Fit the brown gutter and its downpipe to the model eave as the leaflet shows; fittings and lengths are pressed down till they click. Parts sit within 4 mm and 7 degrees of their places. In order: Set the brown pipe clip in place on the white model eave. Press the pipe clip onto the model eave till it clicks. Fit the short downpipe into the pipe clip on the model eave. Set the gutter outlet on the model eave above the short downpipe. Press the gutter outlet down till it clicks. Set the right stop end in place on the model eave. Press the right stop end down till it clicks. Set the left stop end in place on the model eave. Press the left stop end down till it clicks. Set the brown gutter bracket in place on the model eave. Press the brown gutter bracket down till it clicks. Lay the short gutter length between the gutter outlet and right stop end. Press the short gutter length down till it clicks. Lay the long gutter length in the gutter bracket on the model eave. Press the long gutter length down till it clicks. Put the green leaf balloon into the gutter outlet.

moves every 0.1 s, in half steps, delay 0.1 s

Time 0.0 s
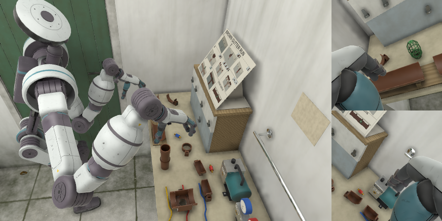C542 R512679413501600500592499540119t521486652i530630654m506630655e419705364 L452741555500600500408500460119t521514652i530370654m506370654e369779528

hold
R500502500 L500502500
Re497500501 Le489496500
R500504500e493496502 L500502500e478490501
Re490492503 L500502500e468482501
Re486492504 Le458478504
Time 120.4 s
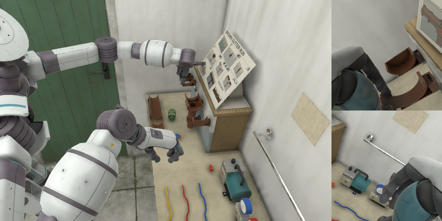C542 R503666374509599507598490515024t521536653i534580654m509580654e420649269 L529716561493600500518502402009t522464653i524425655m509444578e423656547

hold
hold
hold
L506506500501504498500
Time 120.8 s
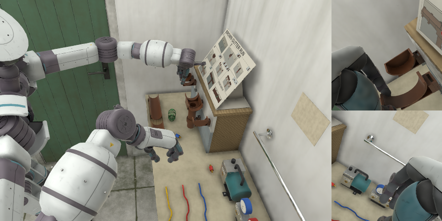C542 R502666374509599507598490515024t521536653i534580654m509580654e420649269 L530716561494600501518502402009t522464653i524425655m509444578e423656547

L512512502501506498500
L512518502
L508518503500502500500
L502518501
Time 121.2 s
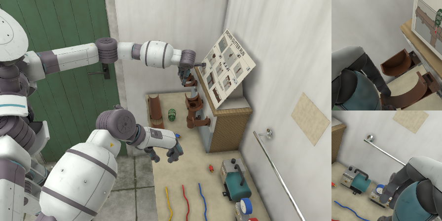C542 R502666374509599507598490515024t521536653i534580654m509580654e420649269 L531718561495600501516502401009t522464653i524425655m509444578e424657546

L500516500
hold
L500502500
hold
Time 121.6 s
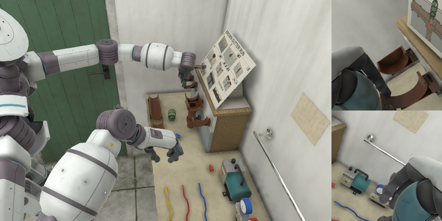C542 R502666374509599507598490515024t521536653i534580654m509580654e420649269 L532721561495600501515502401009t522464653i524425655m509444578e424659546

hold
hold
L500508500
L500516500
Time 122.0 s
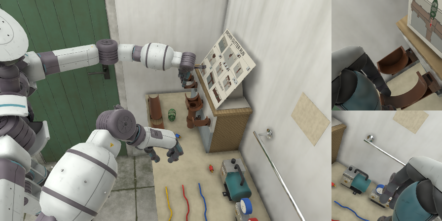C542 R502666374509599507598490515024t521536653i534580654m509580654e420649269 L532721561495600501515502401009t522464653i524425655m509444578e424659546

L500522500
L500520500t502485496i502515495
L500512500t501495499i501505499
Lt500501500i500499500
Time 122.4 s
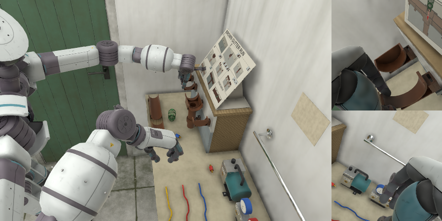C542 R502666374509599507598490515024t521536653i534580654m509580654e420649269 L532725561495600501515502401009t522464653i524425655m509444578e424661545

hold
L500500500t500501500
Li500500499
Lt500503500i499497500
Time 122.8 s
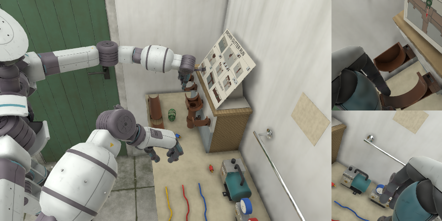C542 R502666374509599507598490515024t521536653i534580654m509580654e420649269 L532725561495600501515502401012t521466653i524423655m509444578e424661545

Lt501506500i499491500m500502503
Lt500505500m500501507
Lt500502500m499499509
L500496500t500499500m499500508
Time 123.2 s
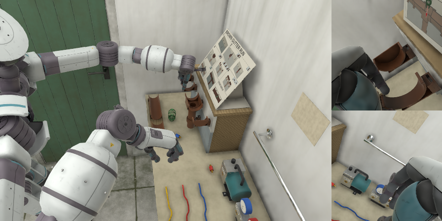C542 R502666374509599507598490515024t521536653i534580654m509580654e420649269 L532725561495600501515502401020t522471653i523416655m509446582e424661545

L500482500t500498500m500500507
L503464499m500501504
L512454496500502494500m500500503
L524456492501502485500e497476508
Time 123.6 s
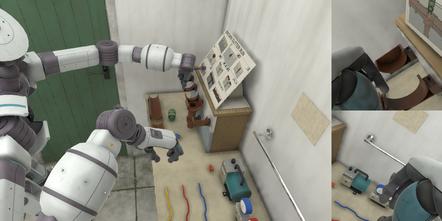C542 R502666374509599507598490515024t521536653i534580654m509580654e420649269 L532722561495600501515502401019t522470653i523414655m509446591e424660545

L540472489503502473500e495486507
L552488485503502467500
L557498482503502463500
L555504482502502465500
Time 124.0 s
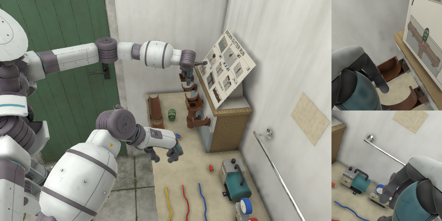C542 R502666374509599507598490515024t521536653i534580654m509580654e420649269 L541715559513599503514501401019t522469653i523414655m508446592e424658546

L545508486502502471500
L533512491501502479500
L517520495502502488500
L505528498
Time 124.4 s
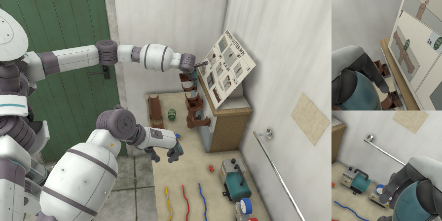C542 R502666374509599507598490515024t521536653i534580654m509580654e420649269 L550717557529596504513500401019t522469653i523414655m508446592e424660546

L502530501501500498500
L504530501
L504536501
L506544500
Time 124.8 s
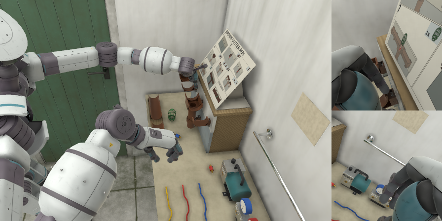C542 R502666374509599507598490515024t521536653i534580654m509580654e420649269 L551720556532595505513501401018t522469653i523416654m508446592e424663545

hold
L504540499i498497502
L504522499i498496502e500500506
L501502498i497495502
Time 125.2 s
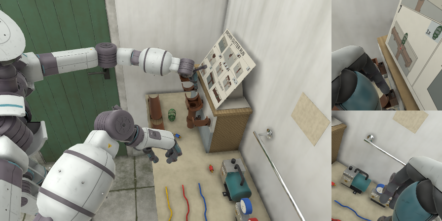C542 R501666373509599507598490515024t521536653i534580654m509580654e420649269 L551720557533594507513503401018t522469653i524417654m508446593e424664544

L490476499
L477452498i497496501
L468440499i499499500
L463452495i500502499
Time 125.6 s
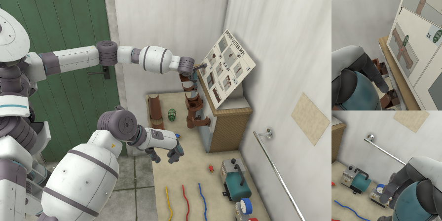C542 R503666374508599507598491515024t521536653i534580654m509580654e420650269 L549715556532595505512501401020t522469653i522412656m508446593e420660550

L474480495
hold
hold
hold
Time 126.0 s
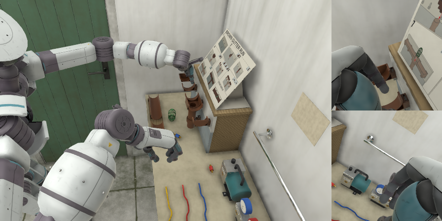C542 R502666374509599507598490515024t521536653i534580654m509580654e420649269 L544710555532595504512500401019t522469653i522415655m508446593e418659553

hold
hold
hold
L497502501
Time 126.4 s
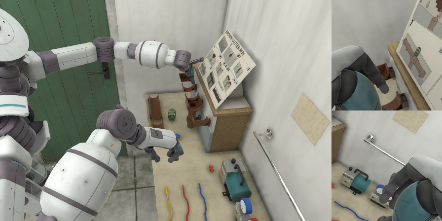C542 R502666374509599507598490515024t521536653i534580654m509580654e420649269 L544710555532595504512500401019t522469653i522415655m508446593e418659553

hold
hold
hold
hold
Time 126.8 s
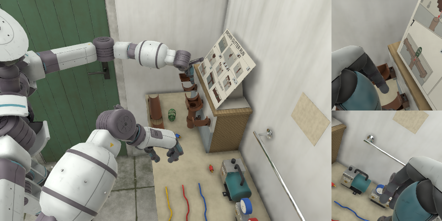C542 R502666374509599507598490515024t521536653i534580654m509580654e420649269 L544710556532595504512500401019t522469653i522415655m508446593e418659553

R498480499t500502500i500499500m500499500 L492502510e492494510
R500456500t500501500i500501500m499500500 L485502524e483494517
R501424503499500497500t501507498i500497499m500497499 L479502541e475496527
R498408512499500497500t500501500i500499500m500499500 L476500549
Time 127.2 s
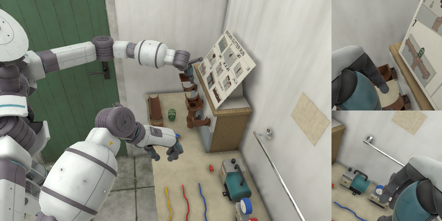C542 R502662374509599507598490515022t521537653i534580654m509580654e421649269 L543710558531595504512500401019t522469653i522415655m508446593e417658555

R495414538499500496500i500501500 L478504545
R492436565499500496500t500508498i499497499m500496499 L484500533
R490484588499502496500t502520493i499491497m500491496 L495500515
R488530598499502496500t503525491i499488496m499488495 L498504506
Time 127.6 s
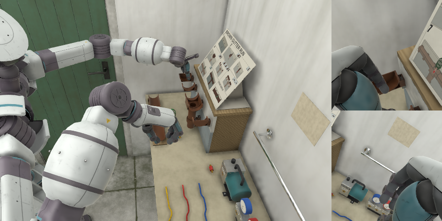C542 R501645380512599507598487515017t522540652i533579654m509578654e432645275 L539710566532595504512500401019t522469653i522415655m508446593e412658560

R488560598t499491503i501503502m500503502
R488568598499500497500t498486505m500505503 L500500500
R487568595499500497500t498484505i501505502m501507503e570486553
R487568597499500496500e572486560
